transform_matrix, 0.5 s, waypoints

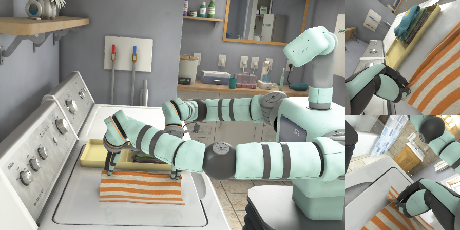R 432 -33 62, 0 0 -100, 5 100 0, 1, tips 14 36 102, 18 49 105, 3 50 104. L 634 -42 61, 19 1 -98, -8 100 -1, 0, tips 14 -34 103, 19 -47 105, 4 -48 105. Base. Camera 577 1002 529, -11 -96 -26, -99 9 8
right matrix: -0.999 0.054 0.002 0.432 0.054 0.999 0.001 -0.033 -0.002 0.001 -1.000 0.062; gripper: 0.001; thumb: 0.014 0.036 0.102; index: 0.018 0.049 0.105; middle: 0.003 0.050 0.104
left matrix: -0.978 -0.085 0.190 0.634 -0.084 0.996 0.010 -0.042 -0.190 -0.007 -0.982 0.061; gripper: 0.000; thumb: 0.014 -0.034 0.103; index: 0.019 -0.047 0.105; middle: 0.004 -0.048 0.105
base: 0.000 0.000 0.000

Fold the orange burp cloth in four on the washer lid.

right matrix: -0.999 0.053 0.001 0.432 0.053 0.999 0.000 -0.036 -0.001 0.000 -1.000 0.098; gripper: 0.000; thumb: 0.014 0.046 0.098; index: 0.017 0.042 0.102; middle: 0.003 0.046 0.103
left matrix: -0.978 -0.085 0.190 0.634 -0.085 0.996 0.009 -0.041 -0.190 -0.007 -0.982 0.097; thumb: 0.014 -0.045 0.099; index: 0.017 -0.038 0.101; middle: 0.004 -0.044 0.103
